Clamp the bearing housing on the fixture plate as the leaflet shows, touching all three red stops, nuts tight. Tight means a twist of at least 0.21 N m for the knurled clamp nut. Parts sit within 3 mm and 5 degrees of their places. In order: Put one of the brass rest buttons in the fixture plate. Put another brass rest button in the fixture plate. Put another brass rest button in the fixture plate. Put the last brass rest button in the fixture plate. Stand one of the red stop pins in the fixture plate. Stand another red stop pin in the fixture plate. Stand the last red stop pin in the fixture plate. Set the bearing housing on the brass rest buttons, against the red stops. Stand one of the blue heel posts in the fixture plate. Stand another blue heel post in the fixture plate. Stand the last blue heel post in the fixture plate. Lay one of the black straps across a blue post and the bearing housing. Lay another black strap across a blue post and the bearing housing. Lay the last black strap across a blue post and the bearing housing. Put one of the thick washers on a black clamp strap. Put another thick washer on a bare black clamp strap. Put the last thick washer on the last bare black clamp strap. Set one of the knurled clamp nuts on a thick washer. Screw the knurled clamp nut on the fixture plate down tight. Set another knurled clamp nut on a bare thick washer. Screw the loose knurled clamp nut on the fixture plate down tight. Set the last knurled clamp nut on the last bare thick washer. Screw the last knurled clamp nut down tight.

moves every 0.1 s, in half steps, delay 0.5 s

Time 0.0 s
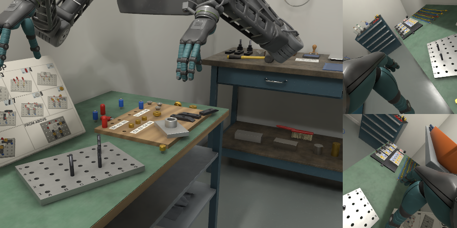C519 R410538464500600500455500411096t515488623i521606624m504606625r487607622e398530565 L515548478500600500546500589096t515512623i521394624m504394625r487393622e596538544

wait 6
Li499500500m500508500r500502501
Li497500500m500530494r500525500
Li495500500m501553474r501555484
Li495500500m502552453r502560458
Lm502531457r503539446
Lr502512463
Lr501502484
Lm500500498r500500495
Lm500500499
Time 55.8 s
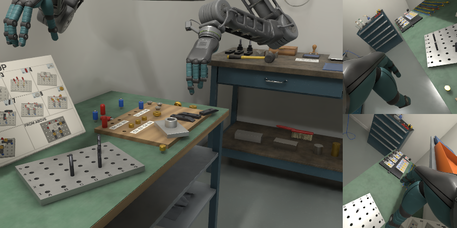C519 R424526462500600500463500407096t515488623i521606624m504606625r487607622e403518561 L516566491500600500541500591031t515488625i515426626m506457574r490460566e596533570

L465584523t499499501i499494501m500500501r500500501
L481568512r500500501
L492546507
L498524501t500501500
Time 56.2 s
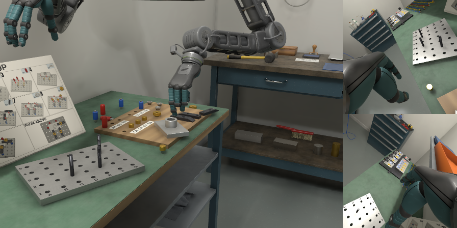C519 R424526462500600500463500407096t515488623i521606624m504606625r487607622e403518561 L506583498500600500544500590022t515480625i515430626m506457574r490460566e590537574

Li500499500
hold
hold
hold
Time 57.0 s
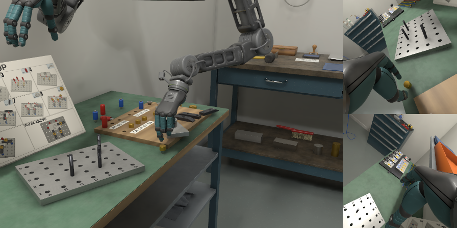C519 R424526462500600500463500407096t515488623i521606624m504606625r487607622e403518561 L497602503500600500545500589019t515477625i515429625m506457574r490460566e581541578

L492534494t500494500i500505500
L496530495
L499522498i500505500
Lt500495500i500505500
Lt500496500i500505500
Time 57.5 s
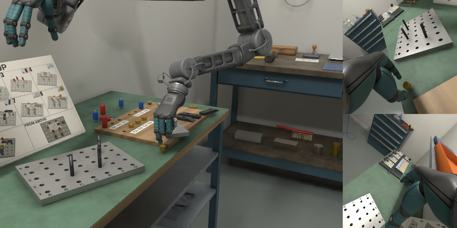C519 R424526462500600500463500407096t515488623i521606624m504606625r487607622e403518561 L496605501500600500545500589019t515477625i515429625m506457574r490460566e580542578

L500500500t500496500i500505500
Lt500500499
Lt501495498i501506498
Lt501489497i502510497m500500497r500500497
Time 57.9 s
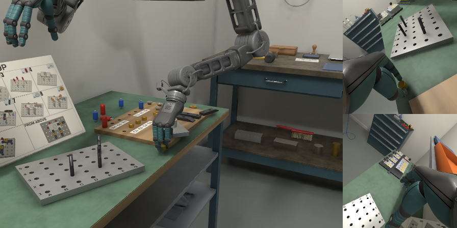C519 R424526462500600500463500407096t515488623i521606624m504606625r487607622e403518561 L495611501500600500545501589011t515472625i515434626m506457574r490460566e577543577

L500498500t501484495i502513495
L498482499t501485496m500500497r500500497e508498491
L494464495499502498500i502513496m500500497r500500497e509496489
L482442489499508498500t502486496i502513496m500500497e505498476
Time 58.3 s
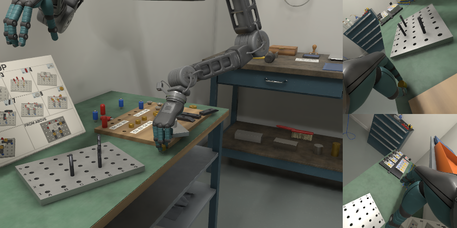C519 R424526462500600500463500407096t515488623i521606624m504606625r487607622e403518561 L495611501500600499545501589008t515470624i515438626m506457574r490460566e577543577

L465430479500514500500m500500497r500500497
L442436465500522500500
L426452455500528500500m500500497r500499497
L414470448502530499500
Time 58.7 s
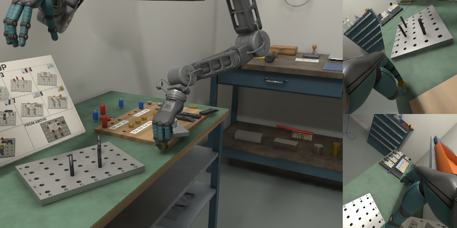C519 R423526462500600500463500407096t515488623i521606624m504606625r487607622e403518561 L495608501500600499545501589005t515468624i515439625m506457571r490460563e578543577

L412482446502528499500
L409488445501528502500m500500497r500499498
L410492447501530502500
L410492447501530502500
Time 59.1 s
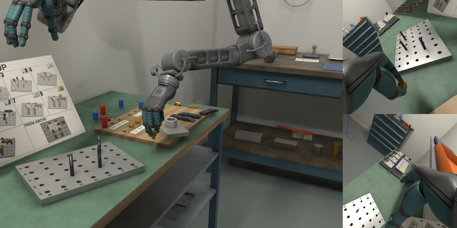C519 R424526462500600500463500407096t515488623i521606624m504606625r487607622e403518561 L484595494500600499558501581005t515468624i515438625m507456567r490459559e575544564

L411492445500528500500i502514495m500499499r500499499
L409492445500528500500
L410496447501530502500e421460421
L412508448501530502500e421448421
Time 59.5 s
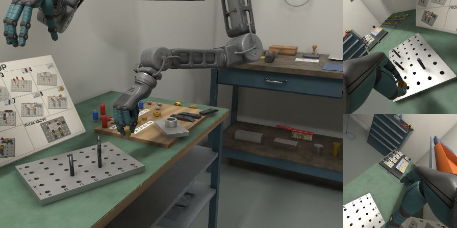C519 R424526462500600500463500407096t515488623i521606624m504606625r487607622e403518561 L468592485500600499572500569005t515468624i515438625m507456565r490458557e565544551

L420522448500528500500
L434544459500524500500
L453560474501520502500
L480558487500512500500
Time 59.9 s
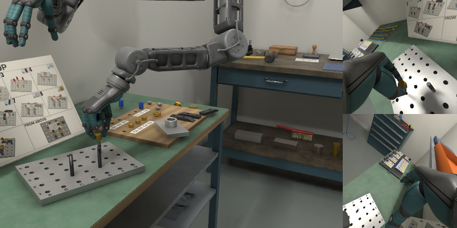C519 R424526462500600500463500407096t515488623i521606624m504606625r487607622e403518561 L449591474501600500586500552006t515468624i515439625m507455563r490457556e548540535

L494544495
L500526500
hold
L502500499
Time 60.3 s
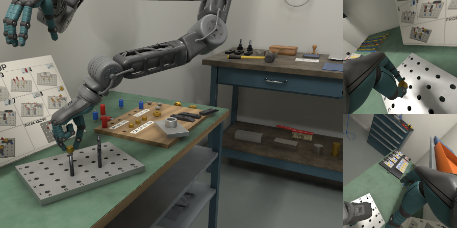C519 R423526462500600500463500407096t515488623i521606624m504606625r487607622e403518561 L433597464500600500594500534006t515468624i515439625m507455563r490457556e529529522

hold
hold
hold
L500500500499500504500
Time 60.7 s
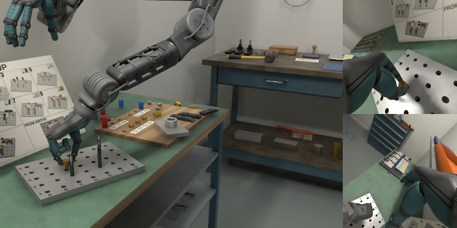C519 R424526462500600500463500407096t515488623i521606624m504606625r487607622e403518561 L431605463500600500595500530006t515468624i515439625m507455563r490457556e519525521

L500502500498498509500
L501506502
L499508502
L498508501
L500508500
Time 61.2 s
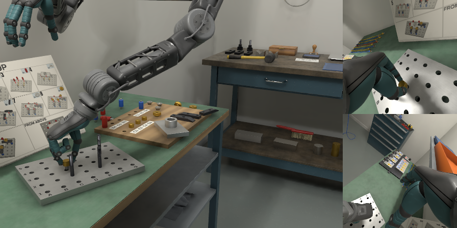C519 R424526462500600500463500407096t515488623i521606624m504606625r487607622e403518561 L431605463500600500595500530006t515468624i515439625m507455563r490457556e520525521

L502510499
L500510500
L500510500
L500510500
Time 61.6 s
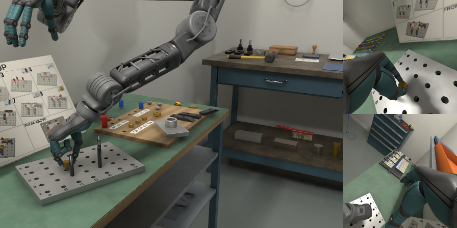C519 R424526462500600500463500407096t515488623i521606624m504606625r487607622e403518561 L431606463497600499595504531006t515468624i515439625m507455563r490457556e521527522

hold
hold
hold
L502502501t501490497i502510497
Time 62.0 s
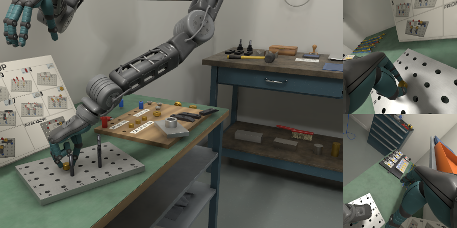C519 R423526462500600500463500407096t515488623i521606624m504606625r487607622e403518561 L431608463496600499595504531006t515468624i515439625m507455563r490457556e519526522

L502500501t500496499i500503499
Lt500501500i500499500
L500498500t500503500i500497500
Lt500505500i500496500
L500496500t500506500i500494500m500499503r500502504
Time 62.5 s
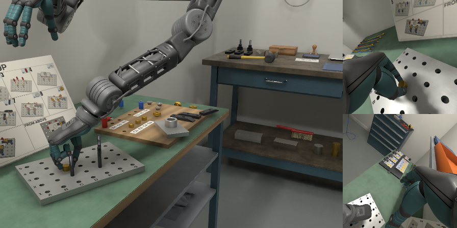C519 R424526462500600500463500407096t515488623i521606624m504606625r487607622e403518561 L430609463496600499595504531006t515468624i515439625m507455563r490457556e518525522

L501482502t500504500i500496500m500500506r500501505e522504491
L504464505r500501505e540512493
L509440518m499500506r500501506e564524498
L517424537t500502500i500498500r500501505
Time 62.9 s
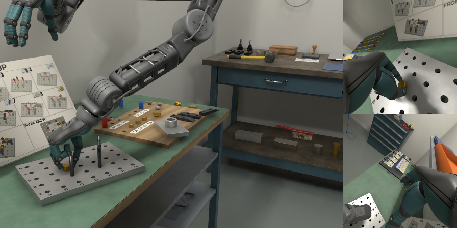C519 R424526462500600500463500407096t515488623i521606624m504606625r487607622e403518561 L431609463496600499595504531009t515470624i515437625m507455563r490457556e519526522

L529428563r500501504
L536442581m500500502
L540462597502502499500
L542476602
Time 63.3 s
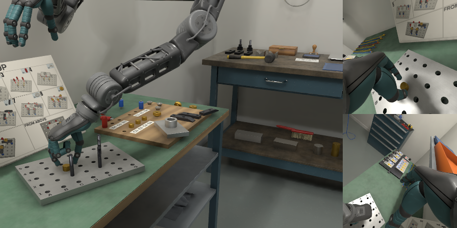C519 R424526462500600500463500407096t515488623i521606624m504606625r487607622e403518561 L431605464497600499595503531016t515475624i515431625m507455568r490458560e523527521

L545488606m500501501
L545492606501500498500
L543494606m500501501
L543492604m500500501
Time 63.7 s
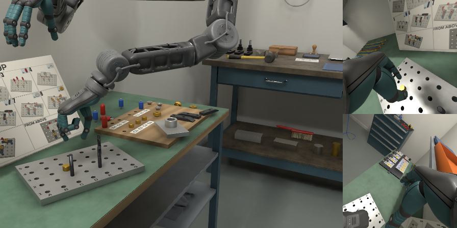C519 R424526462500600500463500407096t515488623i521606624m504606625r487607622e403518561 L437591475497600499595504532019t515476624i516429625m506455572r490460565e541534525

L545494606
L545494606501502498500
L545494606
L545494604
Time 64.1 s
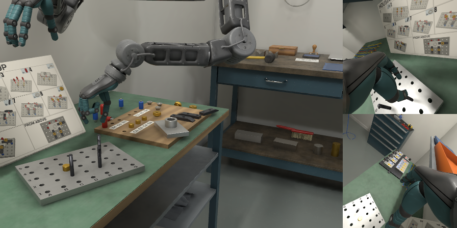C519 R424526462500600500463500407096t515488623i521606624m504606625r487607622e403518561 L446587497497600499595503531019t515477624i516429625m506456573r490460566e556540534

L545496606
L545500606499500498500
L545514604
L542532596501502498500
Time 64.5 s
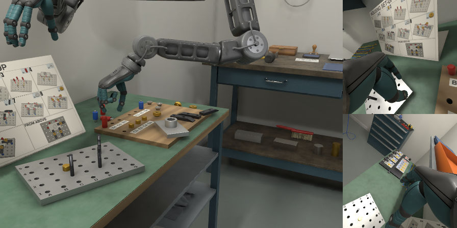C519 R424526462500600500463500407096t515488623i521606624m504606625r487607622e403518561 L456585519498600500595502531019t515477624i516429625m506456574r490460566e569542546

L535556577
L524570553
L513566530
L505548511
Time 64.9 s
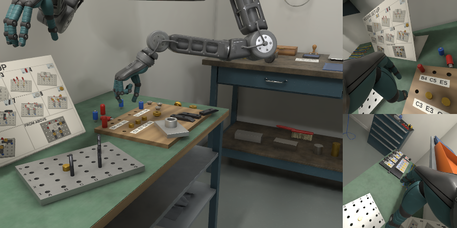C519 R424526462500600500463500407096t515488623i521606624m504606625r487607622e403518561 L466584541499600500595501531019t515477624i516429625m506456574r490460566e580541558

L501526502
hold
L500502500
hold
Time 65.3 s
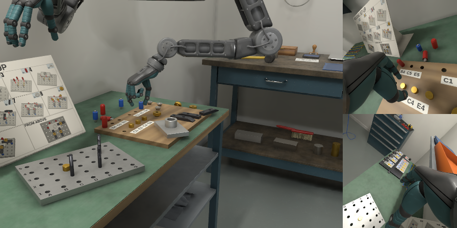C519 R424526462500600500463500407096t515488623i521606624m504606625r487607622e403518561 L473594557500600500595500531019t515477624i516429625m506456574r490460566e587539569

hold
hold
hold
L499498498
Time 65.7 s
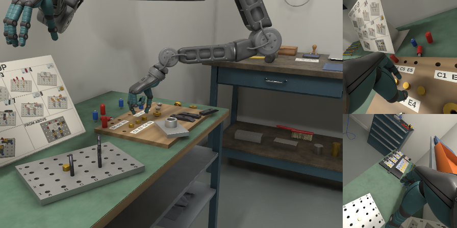C519 R424526462500600500463500407096t515488623i521606624m504606625r487607622e403518561 L473601558500600500595500531019t515477624i516429625m506456574r490460566e587539570

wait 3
L495512497
L491522496498500501500
L489532497
L491536498t500496500i499504500
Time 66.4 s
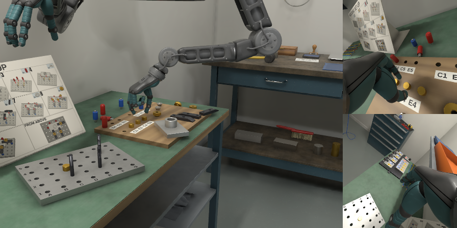C519 R424526462500600500463500407096t515488623i521606624m504606625r487607622e403518561 L473601558500600500595500531019t515477624i516429625m506456574r490460566e587539570

L495532497
L499522498t500496500i500505500
L500512500t500496500i500505500
L500504500i500505500
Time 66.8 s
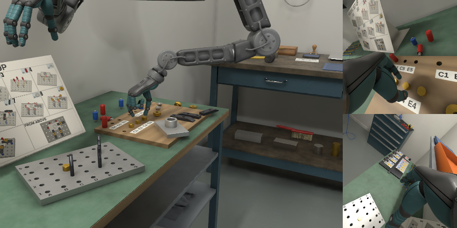C519 R423526462500600500463500407096t515488623i521606624m504606625r487607622e403518561 L472604558499600499595501531019t515477624i516429625m506456574r490460566e586540570

Lt500497500i500505500
Lt500497500i501506500
Lt500496500i501506500
Lt500498500i501504499
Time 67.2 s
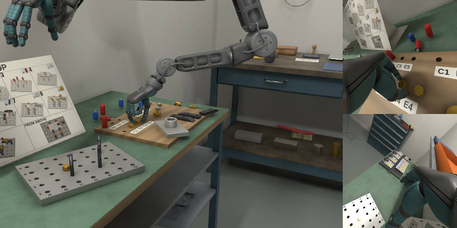C519 R424526462500600500463500407096t515488623i521606624m504606625r487607622e403518561 L471610557499600499595501531012t515472624i515434625m506456574r490460566e583541571

L500498500t501492498i501508497m500500498r500500499
L500484500t501487496i502513495m500500497r500500497
L499462498t501490497i501509497e507496490
L496434495500504500500t501495498i501505498m500500497r500500497e510494478
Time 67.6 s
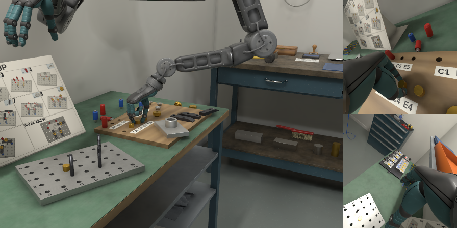C519 R424526462500600500463500407096t515488623i521606624m504606625r487607622e403518561 L471610557499600499595501531008t515470624i515438626m506456574r490460566e583541571

L491416484500508500500m500500497r500500497
L481422456500512500500m500500497
L469442428500516500500t501493498i501506498m500500497r500500497
L460466405500518500500t501491498i501508498m500500497r500499497
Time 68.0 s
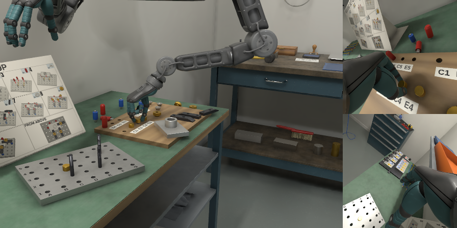C519 R424526462500600500463500407096t515488623i521606624m504606625r487607622e403518561 L471606557499600499595501531006t515469624i516439625m506456572r490460563e584540570

L458484398500516500500t501490497i501509497m500500497
L458492398502516499500t501491498i501508498m500500497r500499498
L458494398502516499500t500495499i500505499r500499499
L457492396500516500500t500494499i500506499
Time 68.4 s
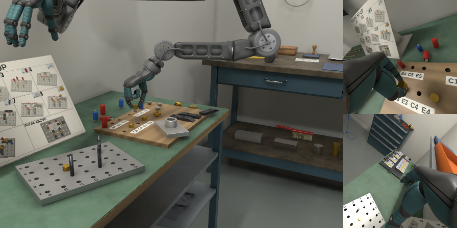C519 R424526462500600500463500407096t515488623i521606624m504606625r487607622e403518561 L468591549499600499597501523007t516470624i516439625m506456568r490460560e582540559

L458494398500516500500t500493498i501508498
L458492398500518500500t501491498i502509497m500499499r500499499
L458492398500518500500t501489497i502511496
L458492398501516502500t501488497i502512496
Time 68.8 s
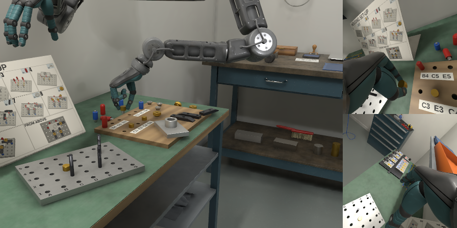C519 R424526462500600500463500407096t515488623i521606624m504606625r487607622e403518561 L460589531500600500599500512007t516469624i516439625m506456565r490459557e575540546

L458498400501516502500t501487496i501513496m500500499
L462514405500516500500i502512496
L467532414500516500500
L478560444500514500500
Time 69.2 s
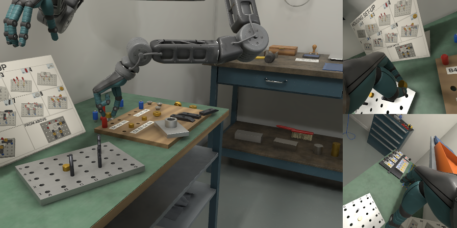C519 R424526462500600500463500407096t515488623i521606624m504606625r487607622e403518561 L451588510500600499600500499007t515469624i516439625m506455564r490457557e564536531

L490578474500512500500
L501574496498508499500
L504550499
L502524499
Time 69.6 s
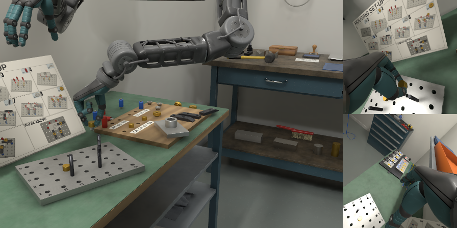C519 R424526462500600500463500407096t515488623i521606624m504606625r487607622e403518561 L442589489500600500599500486007t515469624i516439625m507455563r490457556e550531520

Lt501492498i500508497
Lt501495499i500505499
Lm500500501r500500501
L502502499
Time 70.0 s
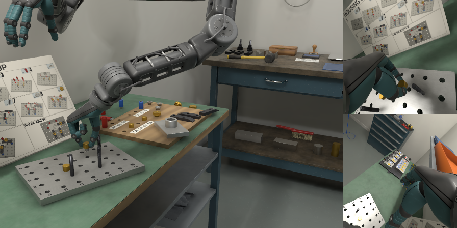C519 R424526462500600500463500407096t515488623i521606624m504606625r487607622e403518561 L440603484500600500598500479006t515469624i516439625m507455563r490457556e537529519

L502504499501500502500i501506498m500501502
L502506499
L500508500501500502500
L500510500
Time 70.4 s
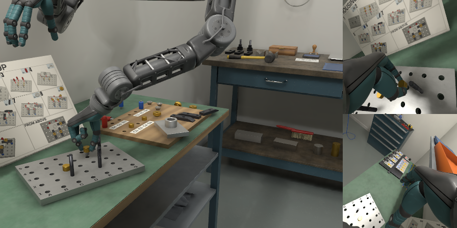C519 R424526462500600500463500407096t515488623i521606624m504606625r487607622e403518561 L440605484500600499598500479007t516469624i515438626m507455563r490457556e536530520

L500510500
L500508500
L500510500
L500510500
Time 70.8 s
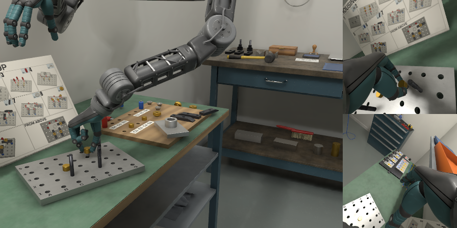C519 R424526462500600500463500407096t515488623i521606624m504606625r487607622e403518561 L440606484499600500598501479007t516469624i516439625m507456565r490457557e536530521

L500510500
L500508500
L500506500
Lr500501501
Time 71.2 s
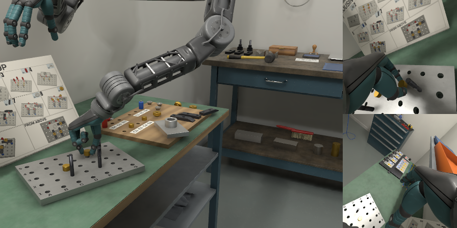C519 R424526462500600500463500407096t515488623i521606624m504606625r487607622e403518561 L440608484499600500598501479007t516469624i516439625m507456565r490457557e535530521

Lt500492498i501507498m500499500
Lt500491497i501509497m500499499r500500499
Lt500493498i501507498
L502502501t500498500i500502500m500501500r500500499
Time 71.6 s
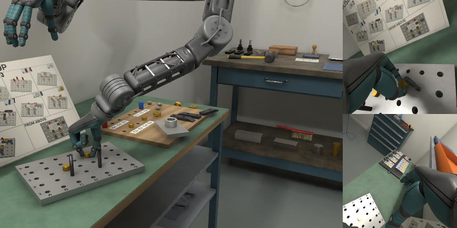C519 R424526462500600500463500407096t515488623i521606624m504606625r487607622e403518561 L440609483498600500598501479007t516469624i516439625m507456565r490457557e534530521

L502500501t500501500i500499500r500500501
L502498501t500503500i500497500
Lt500505500i500495500
L500498500
L499496498i500496500m500500502r500501501
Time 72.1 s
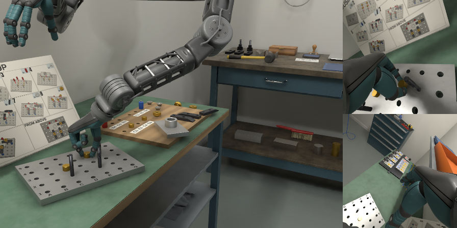C519 R423526462500600500463500407096t515488623i521606624m504606625r487607622e403518561 L440610483498600500598501479007t516469624i516439625m507455564r490457556e534530521

L499482498m500500505r500502504
L500462500500498500500m500500506r500502506
L501434504500492500500m500500506r500501506
L505414511500484500500t500502500i500498500m500500505r500500504
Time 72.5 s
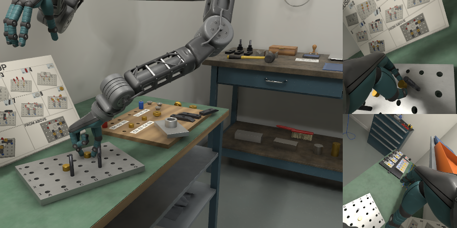C519 R424526462500600500463500407096t515488623i521606624m504606625r487607622e403518561 L440609484499600500598501479012t515473624i515435625m507456564r490457558e534530521

L517412537500476500500m500500502
L527426565502472499500t500502500m499500502r500500501
L537454591502470499500r500500501
L542476600500470500500
